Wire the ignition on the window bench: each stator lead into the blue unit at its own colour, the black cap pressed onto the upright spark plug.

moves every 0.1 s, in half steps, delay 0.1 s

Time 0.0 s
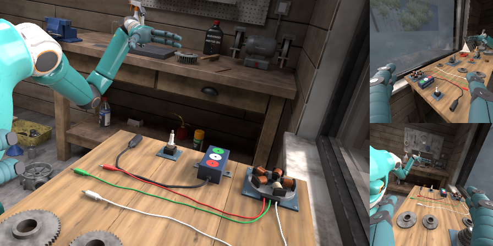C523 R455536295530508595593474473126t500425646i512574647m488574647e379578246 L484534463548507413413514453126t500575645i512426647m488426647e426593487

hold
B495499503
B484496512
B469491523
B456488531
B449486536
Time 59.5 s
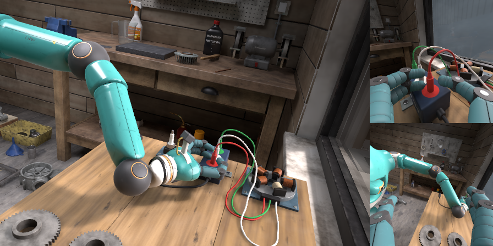C523 R433536317513508599596474490126t500425646i512574647m488574647e366577255 L533586396578506563562510422021t500520630i512481631m488481631e451542411

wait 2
L488498490
L474496480500502500500t500504500i500496500m500496500
L468486481495510505500t500508500i500492500m500492500
L470474491492518512500i500493500m500493500
L474472500489524516500
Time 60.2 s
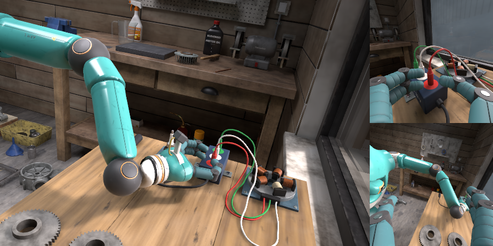C523 R433536317513508599596474490126t500425646i512574647m488574647e366578255 L529585393580508560559510420027t500523629i512479630m488479631e452538412

L474478504487528518500
L475480508489528520500
L473480511490528522500
L472480513490528524500
L470482515492528524500
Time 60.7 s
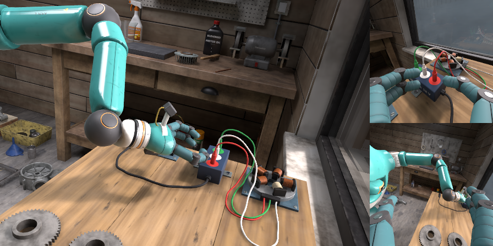C523 R433536317513508599596474490126t500425646i512574647m488574647e366578255 L522578393589528536535509407036t500528629i512474630m488474631e453521432

L469482518494526525500
L467482520494524525500
L466484524495524527500
L464486526497524529500
L464488528497524529500
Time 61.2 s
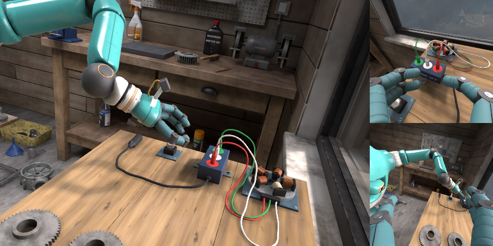C523 R433536317513508599596474490126t500425646i512574647m488574647e366578255 L513574398585551511508508401036t500528629i512474630m488474631e446510456

L462490529499524529500
L463494531501522530500
L463496533501522530500e459488556
L465498532503522530500
L465500530505524530500
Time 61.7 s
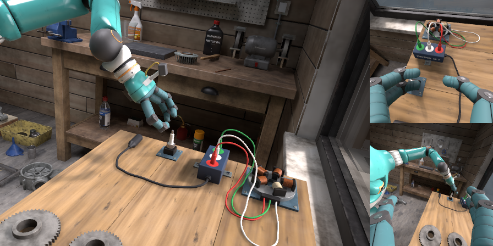C523 R433536317513508599596474490126t500425646i512574647m488574647e366578255 L501572407566574492482505402036t500528629i512474630m488474631e433506478

L467504530507524527500
L469506530506526525500
L472508527508528525500
L476510524510528523500
L477510522510530521500
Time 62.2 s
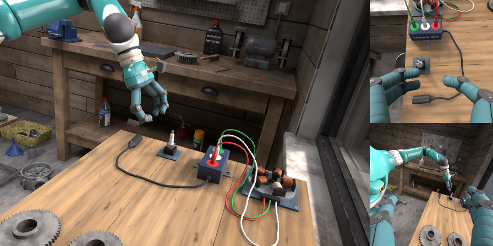C523 R433536317513508599596474490126t500425646i512574647m488574647e366578255 L491574414543589483457504410036t500528629i512474630m488474631e427508486

L479512520509532519500
L483512519511532516500
L487512516511532514500
L486510515513532514500
L488510512512534512500
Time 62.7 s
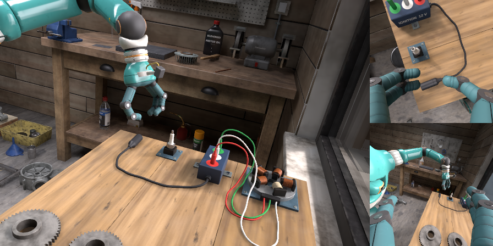C523 R433536317513508599596474490126t500425646i512574647m488574647e366578255 L486577419524595482434502425036t500528629i512474630m488474631e427509487

L490510510512534510500e508492488
L491510510512534510500
L491510508512534508500
L491512508511536506500
L493510507511536506500
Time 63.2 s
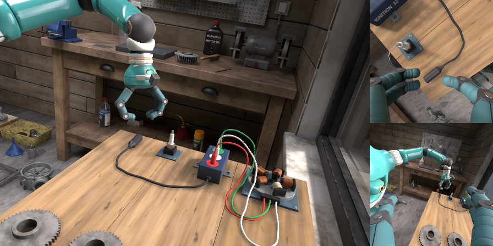C523 R433536317513508599596474490126t500425646i512574647m488574647e366577255 L483579422509599487413502450036t500528629i512474630m488474631e429508484

L495508505511534506500
L495508505511534504500
L495508505511534502500
L496508503511536502500
L496508503513536502500
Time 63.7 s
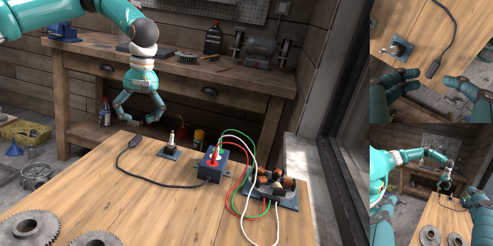C523 R433536317513508599596474490126t500425646i512574647m488574647e366577255 L481582424502600496402501482036t500528629i512474630m488474631e432509481

L496508503512536500500e507492485
L496508503510536500500
L496510501510534500500
L496514503510532500500
L498508500506520499500
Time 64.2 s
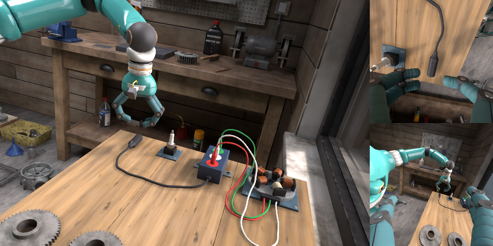C523 R433536317513508599596474490126t500425646i512574647m488574647e366578255 L480584424501600506401500516036t500528629i512474630m488474631e434508478

hold
hold
L499526492
L496550487
L495556485500502500500
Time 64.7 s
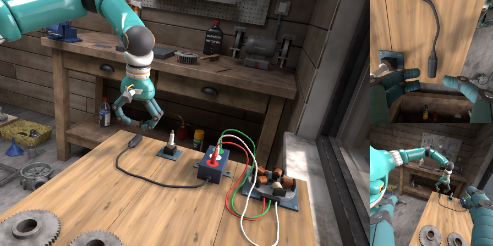C523 R433536317513508599596474490126t500425646i512574647m488574647e366578255 L480587424502600508403500525036t500528629i512474630m488474631e436509477

L498548486
L497538492
L500528498e505500493
L500514500e503500495
L500504500
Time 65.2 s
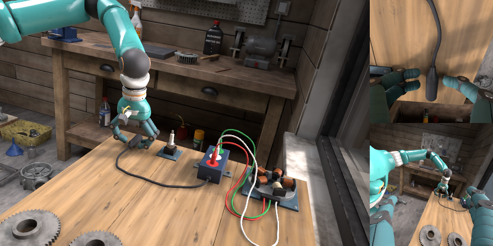C523 R433536317513508599596474490126t500425646i512574647m488574647e366577255 L479600421502600509403500526036t500528629i512474630m488474631e439512473

hold
hold
Lt500494500i500504500m500504500
Li500505500m500505500
Lt500494500m500505500
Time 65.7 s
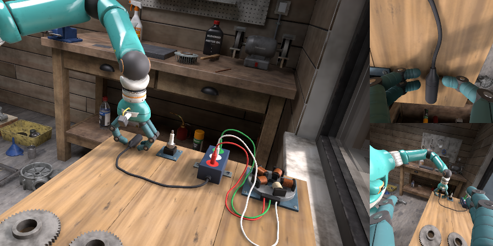C523 R433536317513508599596474490126t500425646i512574647m488574647e366577255 L479600421502600508403500526030t500524629i512477630m488477631e439512473

Li500505500m500505500
Li500505500m500505500
Lt500498500i500505500m500505500
Lt500498500i500505500m500505500
Lt500497500i500505500m500505500
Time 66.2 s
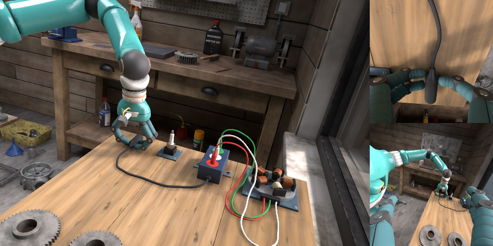C523 R433536317513508599596474490126t500425646i512574647m488574647e366577255 L479600421502600508403500526020t500520630i512483630m488483631e439512473

Lt500502500i500505500m500500499
Li500505500m500499499
Li500505500
L500500500t500498500i500500499m500501500
Lt500495498i500501499m500503499
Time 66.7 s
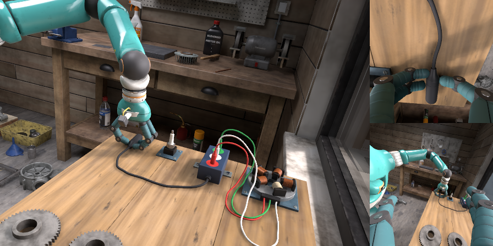C523 R433536317513508599596474490126t500425646i512574647m488574647e366577255 L479600421503600508403500526019t500522630i512489631m488483630e439512473

Lt500493497i500502498m500504498
hold
Lt500495498i500504498m500504498
Lt500495498i500505497m500505498
hold
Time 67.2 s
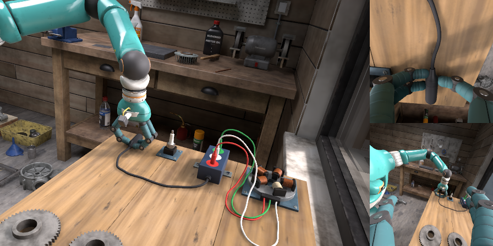C523 R433536317513508599596474490126t500425646i512574647m488574647e366577255 L479600421502600508403500526015t500519629i512488630m488485630e439512473

Lt500494497i500506497m500506498
L500496500498500500500t500492497i500507497m500506498
L502478500492496501500t500489495i500509495m500509496
L506458501487492504500i500510495
L509450503478486504500t500489495i500511495m500510496
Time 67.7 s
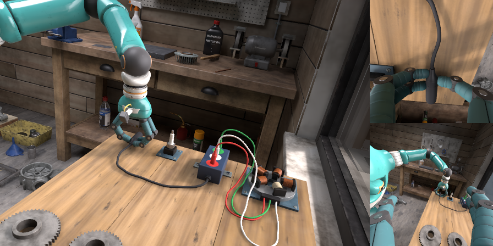C523 R433536317513508599596474490126t500425646i512574647m488574647e366577255 L479595421501600503403500523012t500517629i512489630m488486630e437512476

L510450500472482505500
L513452502470480503500
L516454501470478503500
L516456499472478501500
L516460499472476501500
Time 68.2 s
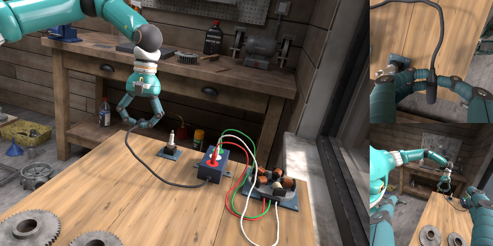C523 R433536317513508599596474490126t500425646i512574647m488574647e366577255 L483583421500598478400501506011t500517629i512490631m488487630e431512484

L516460499473474498500
L516462499473474496500
L516464497475474496500
L516468499477474496500
L516468497477474494500
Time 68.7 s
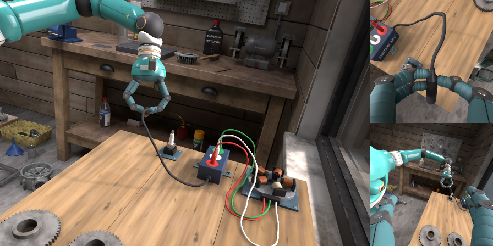C523 R433536317513508599596474490126t500425646i512574647m488574647e366578255 L487573420510589456402502481011t500517629i512490631m488487630e424514492

L516468499476472492500
L518472499476472490500
L518474497478472490500
L516476497478474490500
L518476497478474488500
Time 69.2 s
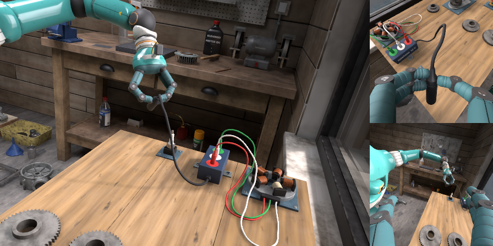C523 R433536317513508599596474490126t500425646i512574647m488574647e366578255 L493564419531576444411503455011t500517629i512490631m488487630e417515498

L518480497479474485500
L518482497479474483500
L517484495479476481500
L519486495478478479500
L520492497476482478500
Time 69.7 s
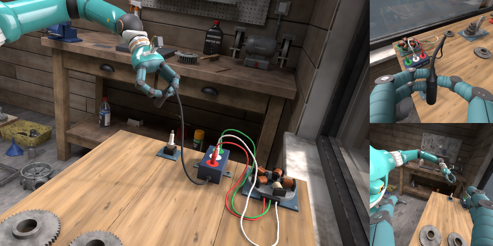C523 R433536317513508599596474490126t500425646i512574647m488574647e366577255 L498559418556558440425505434011t500517629i512490631m488487630e411517502

L520496497476488478500
L514498498481498481500i500510493m500509495
L512502498483504485500
L513502502485504486500
L510506500485510486500
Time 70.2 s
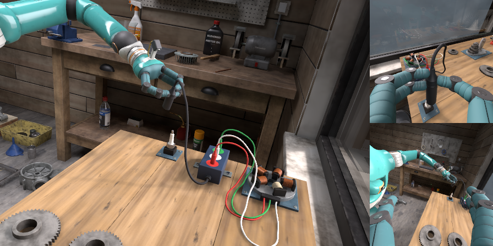C523 R433536317513508599596474490126t500425646i512574647m488574647e366577255 L503558417567535434429504430011t500517629i512490631m488487630e409519503

L510512498483516483500
L513516502481522483500
L511518502481526485500e533498478
L506520501484528487500t500489495i500512492m500510494e544500472
L506522501484530487500t500487494i500513491m500512493e548506470
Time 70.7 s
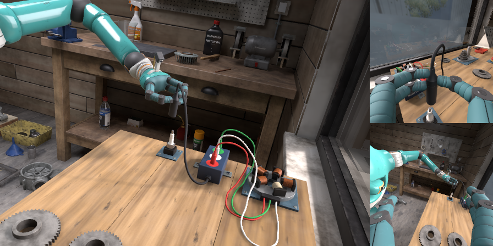C523 R433536317513508599596474490126t500425646i512574647m488574647e366577255 L506561417557514419418505443011t500517629i512490631m488487630e415520501

L504530501486524492500t500486492i500514490m500513492e542516475
L502514500491512495500
Lt500486493m500512493
hold
hold
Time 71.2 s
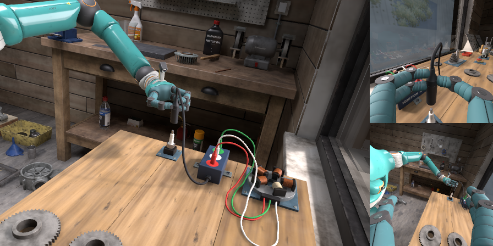C523 R433536317513508599596474490126t500425646i512574647m488574647e366577255 L506565417545504411411506455010t500516629i512490630m488487630e423522495

L500516502498500500500
L501532504494500501500
L498534502
L498530500498500498500
L500526500
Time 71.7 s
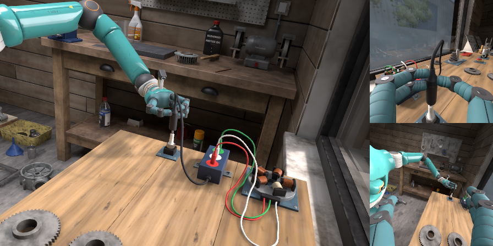C523 R433536317513508599596474490126t500425646i512574647m488574647e366577255 L506571417545502411411504455010t500516629i512490631m488487630e425524494

L500524500
L500514500
hold
L500502498
hold
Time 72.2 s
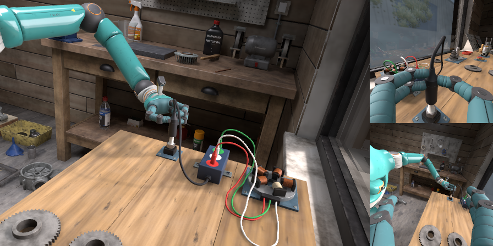C523 R433536317513508599596474490126t500425646i512574647m488574647e366577255 L506575417545501411411505455012t500517629i512489631m488486630e428526493

hold
L500500500
L500504500t500481488i500519485m500517490
L500514500i500520485m500518490
L500522498t500480487
L500526500
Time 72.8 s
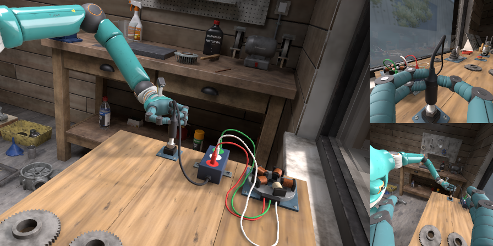C523 R433536317513508599596474490126t500425646i512574647m488574647e366577255 L506576417545502411411505455012t500517629i512489631m488486630e428526492

L500532500
L500530498
L498538500
L498546502t500479485i500518487e516512485
L500540500
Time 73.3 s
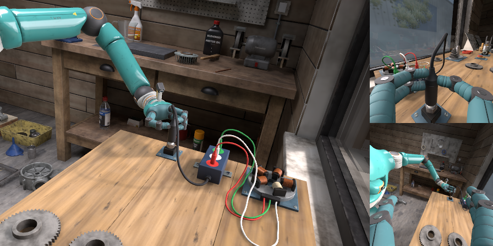C523 R432536317513508599596473490126t500425646i512574647m488574647e366577255 L506580417545501411411506455013t500517629i512489632m488485630e430529491

hold
hold
L504504499500500500500
hold
L504504499
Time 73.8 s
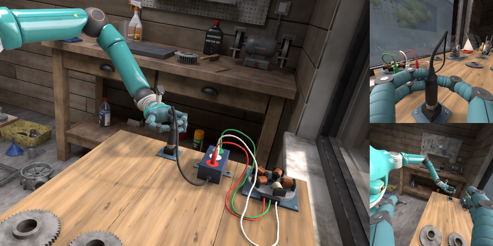C523 R432536317513508599596474490126t500425646i512574647m488574647e366578255 L506581417545500411411506455013t500517629i512488632m488485630e431529490

hold
R502502500
L502502500
L500500500
hold
L502496500
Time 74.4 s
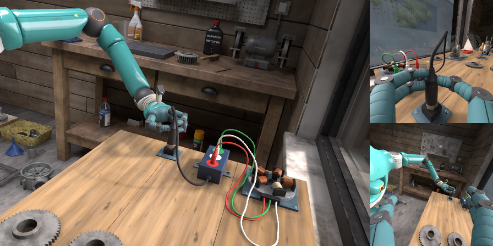C523 R433536317513508599596474490126t500425646i512574647m488574647e366578255 L506581417545500411411506455013t500517629i512488632m488485630e431529490

L502492500
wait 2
Lt500483488i500515490m500515492
Lt500493496i500506496m500506497
Lt500501500i500499500m500500501
Lt500502500i500498500m500498500
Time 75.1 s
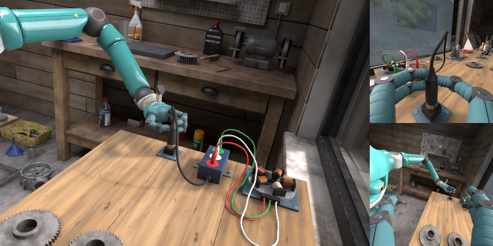C523 R433536317513508599596474490126t500425646i512574647m488574647e366578255 L506581418545500411411505455014t500518629i512488632m488485630e431528490

Lt500503500i500497500m500496500
Lt500503500i500496500m500496500
Lt500510500i500486499m500488499
Lt500510501i500487499m500490500
Lt500506500m500493500
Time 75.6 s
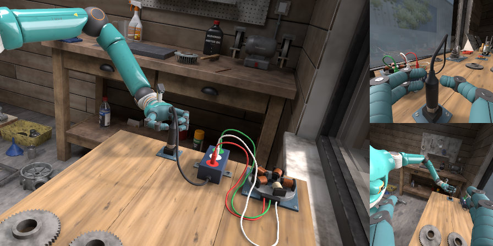C523 R433536317513508599596474490126t500425646i512574647m488574647e366578255 L507580417545499411411506455029t500525630i512480631m488477630e431528490

L498502500
hold
Lt500499500
L498500502
L491500518
L482500536t500503500i500497500m500497500
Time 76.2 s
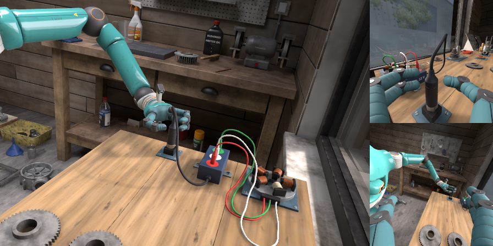C523 R433536317513508599596474490126t500425646i512574647m488574647e366578255 L506580419545499411411506455038t500528630i512473631m488473630e430528491

L479494542500498502500t500508504i500489508m500489508
L478484540503494504500t500510507
L475474545505490505500t500507506
L471466554507488507500
L468456562510486509500
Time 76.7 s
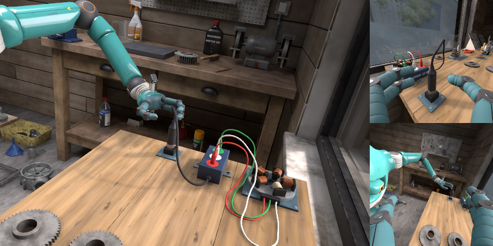C523 R433536317513508599596474490126t500425646i512574647m488574647e366578255 L500576430550503414414504450058t500538636i512462638m488462638e420525498

L465452567510484510500
L466456563508484511500
L471462554508486509500t500501501
L477470544508486511500
L482478536508486511500
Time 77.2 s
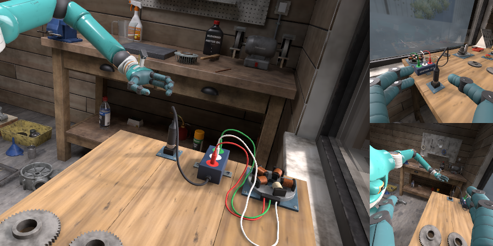C523 R433536317513508599596474490126t500425646i512574647m488574647e366578255 L491565447562515423422501438059t500538637i512462639m488462638e394520509

L489488520505490507500
hold
L500500500
hold
hold
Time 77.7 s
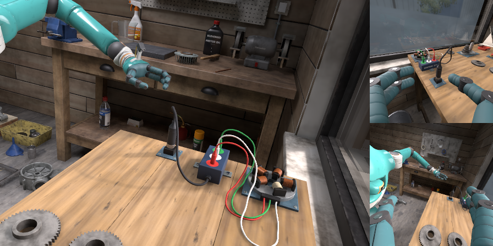C523 R433536317513508599596474490126t500425646i512574647m488574647e366578255 L489562451566521427426500433060t500539638i512462639m488462638e386517510

hold
hold
hold
hold
hold
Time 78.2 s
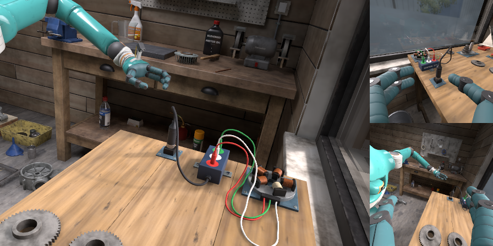C523 R433536317513508599596474490126t500425646i512574647m488574647e366578255 L489562451565521427426500433060t500539638i512462639m488462638e386517510

done
